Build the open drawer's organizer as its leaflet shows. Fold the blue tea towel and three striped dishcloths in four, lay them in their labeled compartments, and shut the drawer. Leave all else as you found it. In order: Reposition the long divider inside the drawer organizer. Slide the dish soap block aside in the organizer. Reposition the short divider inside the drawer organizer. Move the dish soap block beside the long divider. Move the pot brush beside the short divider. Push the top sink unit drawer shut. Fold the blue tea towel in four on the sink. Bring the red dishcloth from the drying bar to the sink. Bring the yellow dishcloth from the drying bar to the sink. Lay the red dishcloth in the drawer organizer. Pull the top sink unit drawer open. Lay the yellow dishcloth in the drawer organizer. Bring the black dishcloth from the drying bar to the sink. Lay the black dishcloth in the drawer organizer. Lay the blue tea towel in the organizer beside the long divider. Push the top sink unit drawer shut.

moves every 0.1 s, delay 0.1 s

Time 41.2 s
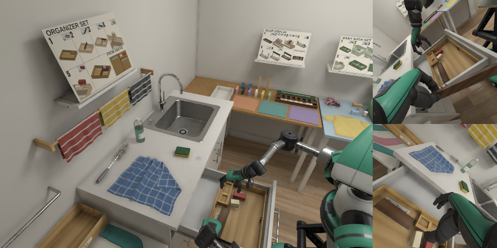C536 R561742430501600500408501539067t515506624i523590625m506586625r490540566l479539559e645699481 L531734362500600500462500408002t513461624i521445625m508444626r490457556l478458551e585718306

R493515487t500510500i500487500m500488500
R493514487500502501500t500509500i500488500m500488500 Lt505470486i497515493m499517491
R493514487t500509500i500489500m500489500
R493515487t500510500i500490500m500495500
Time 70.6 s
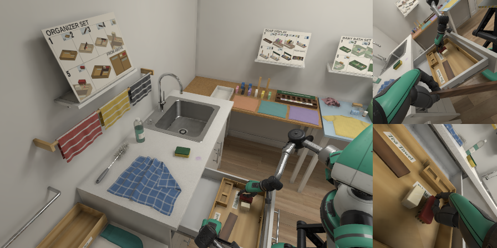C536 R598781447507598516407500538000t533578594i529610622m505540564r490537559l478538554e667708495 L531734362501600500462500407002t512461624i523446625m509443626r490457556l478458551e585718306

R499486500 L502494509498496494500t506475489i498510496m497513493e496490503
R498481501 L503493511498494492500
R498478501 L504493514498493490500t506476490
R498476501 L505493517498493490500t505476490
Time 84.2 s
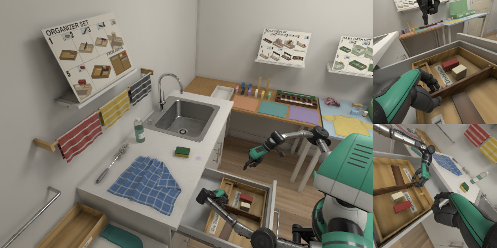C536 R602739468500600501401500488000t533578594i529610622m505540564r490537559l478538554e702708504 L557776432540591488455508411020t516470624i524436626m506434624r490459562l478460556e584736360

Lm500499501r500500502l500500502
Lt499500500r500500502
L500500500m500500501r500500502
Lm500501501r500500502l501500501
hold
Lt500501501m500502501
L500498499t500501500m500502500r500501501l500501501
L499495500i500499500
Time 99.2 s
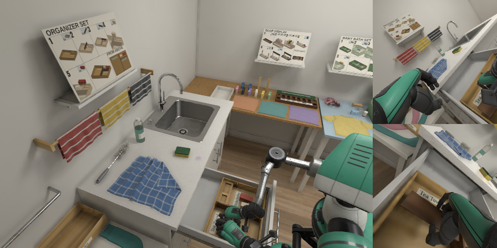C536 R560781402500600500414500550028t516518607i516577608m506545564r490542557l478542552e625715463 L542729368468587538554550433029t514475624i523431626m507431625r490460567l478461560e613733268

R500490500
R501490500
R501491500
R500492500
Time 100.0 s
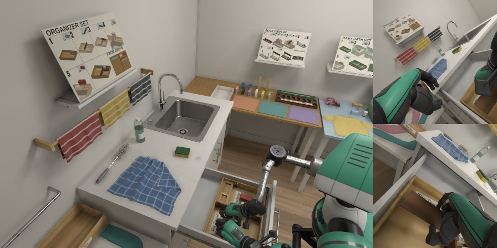C536 R560775403500600500414500550028t516518607i516577608m506545564r490542557l478542552e625711463 L542729368468587538554550433029t514475624i523431626m507431625r490460567l478461560e613733268

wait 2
R500497501 L500499502
R500495502500501499500 L500499504
R501492504 L499500506501499501500
R501490504499501498500 L499500509
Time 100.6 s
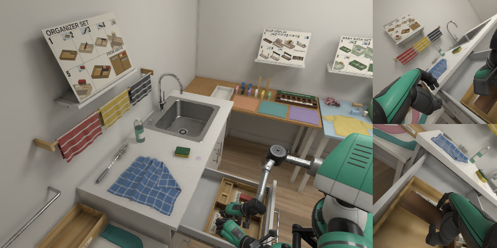C536 R560774403500600500414500551028t516518607i516577608m506545564r490542557l478542552e626711463 L542729369468587538554550433029t514475624i523431626m507431625r490460567l478461560e612732268

R501486506499501497500 L499499512502498502500
R500483508498501497500 L498499514502498502500
R500482509498502497500 L498500517503498502500
R500481510497502496500 L498500518503498502500
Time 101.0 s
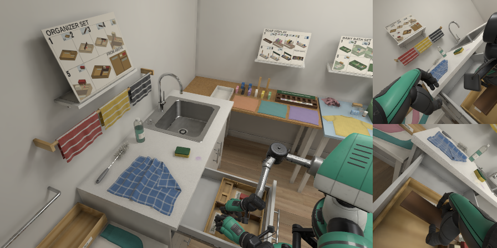C536 R561769405504600498415504552028t516518607i516577608m506545564r490542557l478542552e627709465 L541729374465585540555553435029t514475624i523431626m507431625r490460567l478461560e610727268

R500482510496502494500 L500500519503498502500
R500484511496502494500 L502500520503498502500
R500486511496503493500 L504501519502499503500
R500487510495503493500 L506500518502499503500
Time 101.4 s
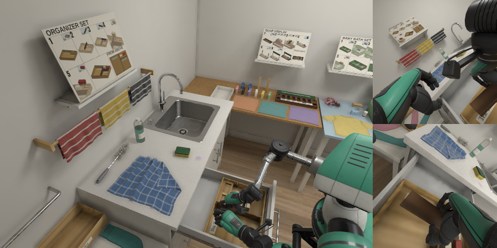C536 R561761410511599493417513554028t516518607i516577608m506545564r490542557l478542552e629706468 L541729382462582542556557439029t514475624i523431626m507431625r490460567l478461560e605733273

R500488510494503492500 L509500518502499502500
R500490510494503492500 L511501518502499502500
R500491510493503492500 L511501517502499502500
R500491510493503492500 L511501517502499502500
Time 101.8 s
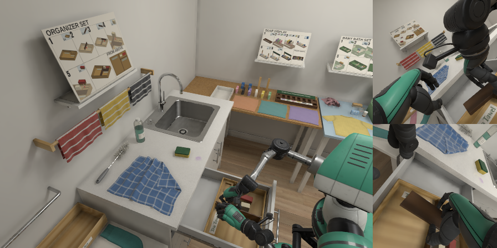C536 R561757414521596484422526556028t516518607i516577608m506545564r490542557l478542552e630706470 L544729389459580544554560442029t514475624i523431626m507431625r490460567l478461560e601741279

R500490511494503491500 L511501517502499502500
R500491511494503491500 L512501517502499502500
R500491510493503492500 L512501517502499502500
R500491510494503492500 L512501517502499502500
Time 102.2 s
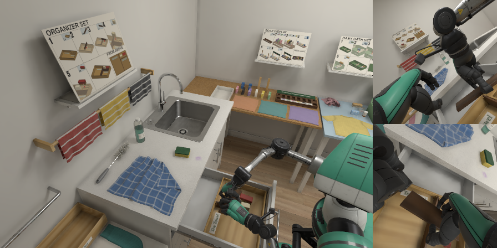C536 R562753418532591474428541556028t516518607i516577608m506545564r490542557l478542552e630706471 L549730396456577546554563444029t514475624i523431626m507431625r490460567l478461560e599747286

R500491510494503492500 L512501517502500503500
R500491510494503492500 L511501517502500503500
R500491511493503492500 L511501517502499502500
R500491510494503492500 L512501517502499502500
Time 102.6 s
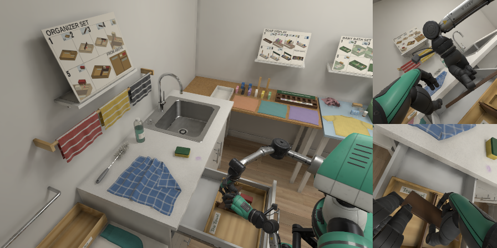C536 R562749422540584464436554555028t516518607i516577608m506545564r490542557l478542552e631706472 L554730403453574548552567447029t514475624i523431626m507431625r490460567l478461560e598753293

R500492510494503492500 L511502516
R500492508495502493500 L510501514502499501500
R500494507496502494500 L508501511502499501500
R500495505497501496500 L507500509
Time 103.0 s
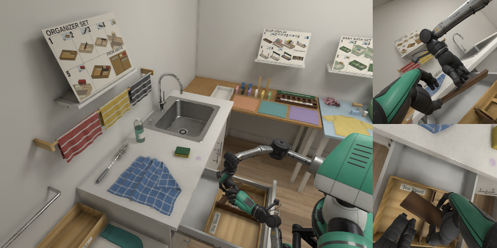C536 R563746426548575455445566552028t516518607i516577608m506545564r490542557l478542552e630706471 L558731410451572549551569449029t514475624i523431626m507431625r490460567l478461560e597758301

R501497503498501497500 L504500506500500501500
R500498502498501498500 L503500504500500501500
L501500502
R500499501
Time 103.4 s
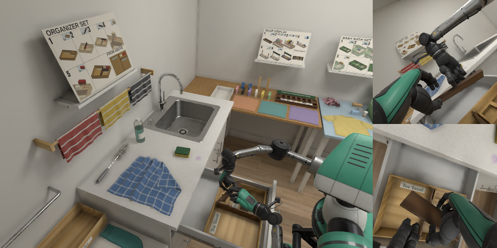C536 R563744427551571451450571550028t516518607i516577608m506545564r490542557l478542552e629706470 L560731412450571549551571450029t514475624i523431626m507431625r490460567l478461560e597760304

R501499500
hold
hold
L500501502
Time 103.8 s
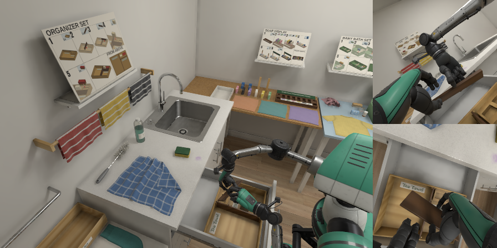C536 R563744427551571450450571550028t516518607i516577608m506545564r490542557l478542552e630706470 L560731413450571549550571450029t514475624i523431626m507431625r490460567l478461560e597760304

L500502503t501500500i500501500m500501500e498499501
L499504506t501499500e498499503
L498506507500500499500t500498500i500502500m500502500e499501505
L496507508t500496499i500502499m500502499r500500499l501500499
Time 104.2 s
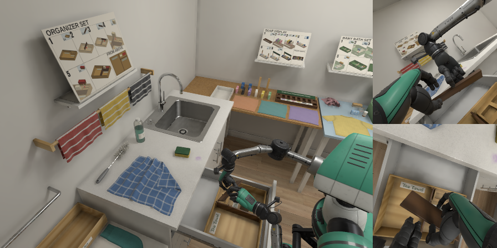C536 R563744427551571451450571550028t516518607i516577608m506545564r490542557l478542552e629706470 L560732414450571549550571450028t515475624i523432626m507432625r490460567l478461560e596760305

L495509507t500499500i500502500m500501500l501500500
L495509506t500498500i500502500m500502500
L495508505t501494499i500503499m500503499r500499498l500500499
L496506504t500500501i501500500m499500500r500499500l500499500
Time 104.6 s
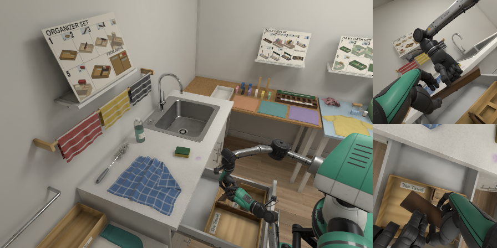C536 R563744427551571450450571550028t516518607i516577608m506545564r490542557l478542552e630706470 L558735417450571549551570450024t515472624i523434625m507434625r490460566l479461560e597762307

L497504503i500499500m500499500r500500501l500500501
Ll500500501
hold
hold
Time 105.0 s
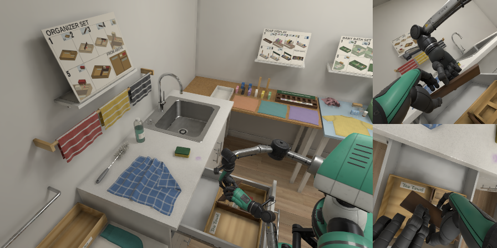C536 R563744427551571451450571550028t516518607i516577608m506545564r490542557l478542552e630706470 L557737419450571549551570450023t515472625i523434625m506434625r490460566l479461560e597762308

hold
Rt501503500r500501500
L501499500
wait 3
Lt500493499i500504500m500504500
hold
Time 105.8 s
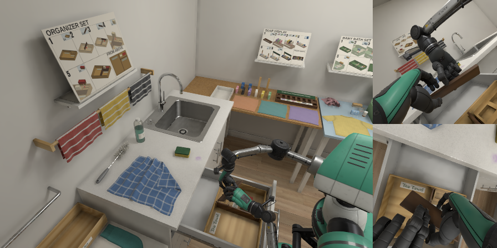C536 R563744427551571450450571550028t517518607i516576608m506545564r490542557l478542552e630706470 L557737419450571549551570450023t515472625i523434625m506434625r490460566l479461560e597762308

L500499499i500504500m500504500
Lt500496500i500504500m500504500
Li500504500m500504500
Lt500497500i500504500m500504500
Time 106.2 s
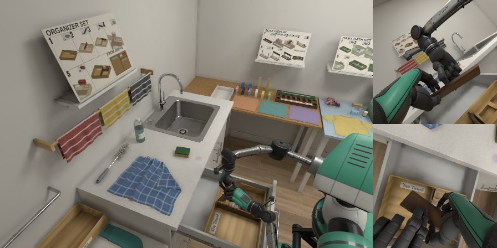C536 R563744427551571450450571550028t517518607i516576608m506545564r490542557l478542552e630706470 L557737418450571549551570450011t515465624i523439625m506439625r490460566l479461560e597762308

Lt500496500i500504500m500505500
Lt500496500i500504500m500505500
Lt500501500m500499500
Lt500494498i500502499m500502499r500500499l500500499
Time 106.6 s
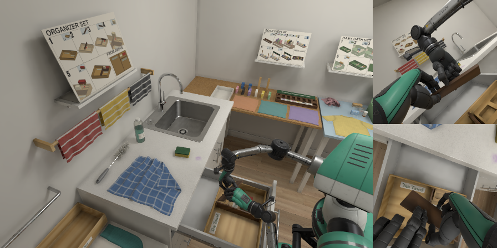C536 R563744427551571450450571550028t517518607i516576608m506545564r490542557l478542552e630706470 L557737418450571549551570450005t515464625i524443626m507443626r490460566l479461560e597762308

Lt501488495i499503498m499504497r500500497l500500497
Lt501484495i499505498m499507497l501500497
Lt501486495i499506498r500500497
Lr500500497l501499497
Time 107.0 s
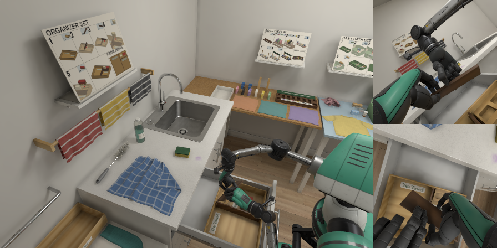C536 R563744427551571450450571550028t517518607i516576608m506545564r490542557l478542552e630706470 L557737418450571549551570450004t515462624i524443625m506443625r490460564l479461557e597762308

hold
Lr500500497l500500498
Lr500500497l500500498
Rt500502499i500498499
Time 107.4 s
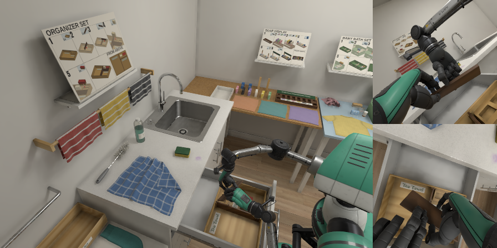C536 R563744427551571450450571550028t517518607i516576608m506545564r490542557l478542552e630706470 L557737418450571549551570450003t515462624i524444625m506443625r490460561l479460555e597762308

Rt501500500i500499500 Lr500499498l500499498
Rt500499500i500501500
Rt499498501i500502500
Rt499497501i499503501 Lt502488496r500499499l500499499
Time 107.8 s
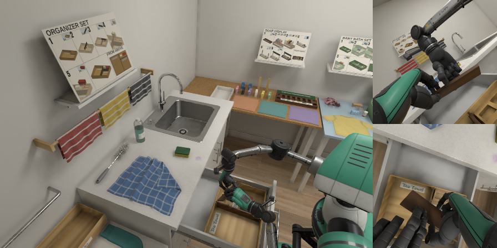C536 R563744427551571450450571550029t518517607i516577608m506545564r490542557l478542552e630706470 L557737418450571549551570450003t515462624i524444625m506443625r490459558l479459552e597762308

Rt499495504i499504505m500500502r500499501l500499501
Rt499493508i500504508m500499505r500500503l501498503
Rt499495507i500504507m500499507r500500504l500499502 Li498507497r499499499
Rm500500506r500499504l501498503
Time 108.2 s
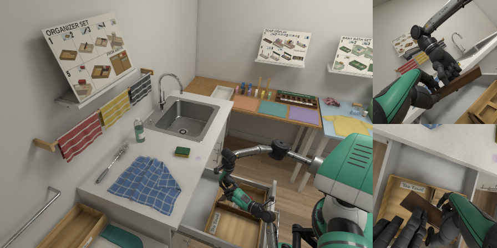C536 R563744427551571450450571550037t516511612i515582613m506544566r490542559l478540553e630706470 L557737418450571549551570450003t515462624i524444625m506443625r490458557l478458551e597762308

Rt499500501m500500505r500500503l500499505
Rr500500502
Rr500500502
hold
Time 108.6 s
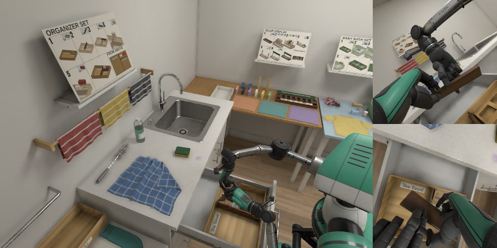C536 R563744427551571450450571550040t515509616i515584617m506544573r490542563l478539558e630706470 L557737418450571549551570450003t515462624i523444625m506443625r490458556l478458551e597762308

Rr500499501
Rr500499501
Rr500499501
Rr500499501
Rr500500501
hold
R500499500
R499498501
R497495503
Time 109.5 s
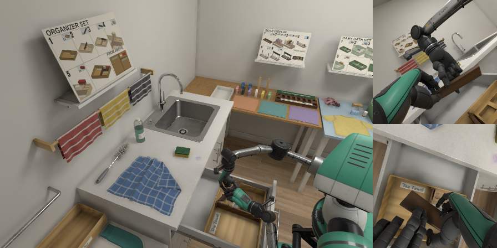C536 R563744427551571450450571550040t515509616i515584617m506543574r490540566l478539559e629706470 L557737418450571549551570450003t515462624i523444625m506443625r490458556l478458551e597762308

R496493504
R494491506
R493490507e498488493
R493488508e499486493
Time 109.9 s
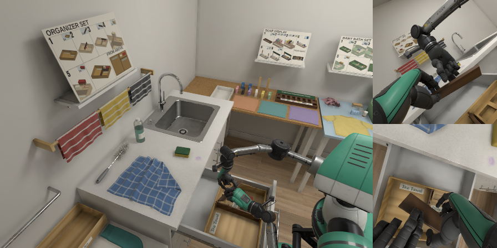C536 R561741430551570450450571549040t515509616i515584617m506543574r490540566l478539559e629705468 L557737418450571549551570450003t515462624i523444625m506443625r490458556l478458551e597762308

R494488508501500501500
R497489510502499502500
R500489513502498503500
R505489517503497505500
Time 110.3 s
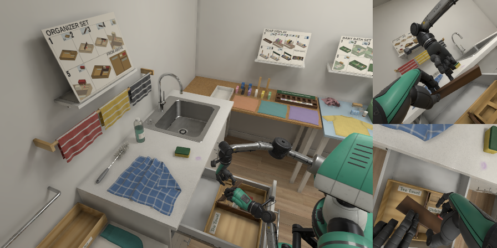C536 R559736434550572453448569550040t515509616i515584617m506543574r490540566l478539559e629700467 L557737418450571549551570450003t515462624i523444625m506443625r490458556l478458551e597762307

R511489520504496506500 L501499501
R514490522505495507500 L501500502499500499500
R515490523506494507500 L502502503497498497500
R515490523506494507500 L503503504496497494500
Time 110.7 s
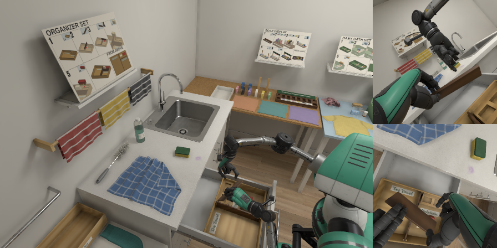C536 R563733442546579460439561551040t515509616i515584617m506543574r490540566l478539559e634698474 L557737419451572548552569450003t515462624i523444625m506443625r490458556l478458551e597762308

R515490523506494507500 L504505506494495492500
R515491523505494507500 L504506507493494491500
R516491523505494507500 L504507509492494490500
R516493522505494507500 L505507509491493489500
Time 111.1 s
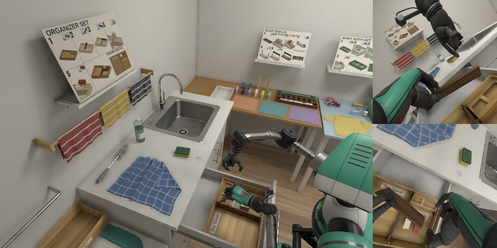C536 R569729452540587471429549550040t515509616i515584617m506543574r490540566l478539559e643697484 L559740421457582538563558448003t515462624i523444625m506443625r490458556l478458551e594762316

R517495522505494508500 L505507509491493488500
R518498522504494508500 L505508510492493488500
R519501522504493508500 L506509511492493489500
R519504521503493508500 L506510514492493489500
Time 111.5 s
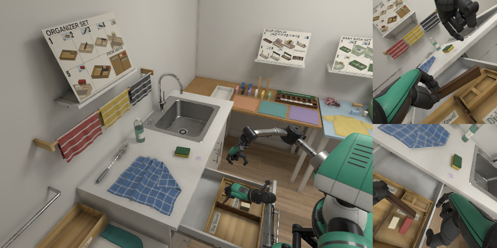C536 R576728462532593481419537546040t515509616i515584617m506543574r490540566l478539559e654697492 L561745424468592523576539449003t515462624i523444625m506443625r490458556l478458551e591761330

R499499499499501499500 L501500500500500500500
R492498492498504496500
hold
hold
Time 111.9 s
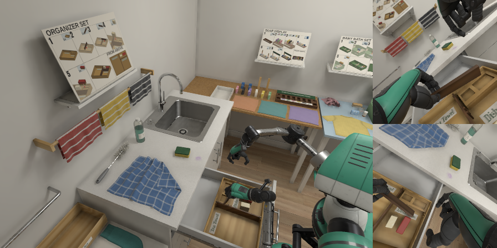C536 R577728463531593481419536546040t515509616i515584617m506543574r490540566l478539559e657698494 L561745424469592522577538449003t515462624i523444625m506443625r490458556l478458551e591760332

R501499500
hold
Le491489493
R500500501 L500499501e482475484
